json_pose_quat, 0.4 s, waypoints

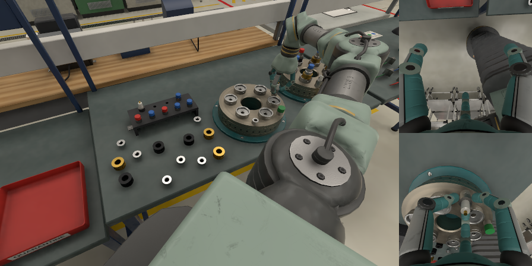R 216 -796 105, 0 0 -100, -85 53 0, 29, tips 0 -22 146, 19 11 146, -19 11 146. L 355 126 365, 0 0 -100, 0 -100 0, 142, tips 0 82 147, 71 -41 147, -71 -41 147. Base. Head -53 49. Camera 71 -66 585, 40 -53 -75, -80 -60 0
{"right": {"position": [0.216, -0.796, 0.105], "rotation": [0.003, 0.486, -0.874, 0.000], "gripper": 0.029, "thumb": [0.000, -0.022, 0.146], "index": [0.019, 0.011, 0.146], "middle": [-0.019, 0.011, 0.146]}, "left": {"position": [0.355, 0.126, 0.365], "rotation": [0.001, -1.000, -0.001, 0.001], "gripper": 0.142, "thumb": [0.000, 0.082, 0.147], "index": [0.071, -0.041, 0.147], "middle": [-0.071, -0.041, 0.147]}, "base": [0.000, 0.000, 0.000], "head": [-0.925, 0.849]}

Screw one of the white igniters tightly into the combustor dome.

{"right": {"position": [0.215, -0.797, 0.104], "rotation": [-0.001, 0.861, -0.509, 0.001], "gripper": 0.032, "thumb": [0.000, -0.024, 0.147], "index": [0.021, 0.012, 0.147], "middle": [-0.021, 0.012, 0.147]}, "left": {"position": [0.356, 0.127, 0.364], "rotation": [0.000, -1.000, -0.001, 0.001]}, "base": [0.000, 0.000, 0.001]}
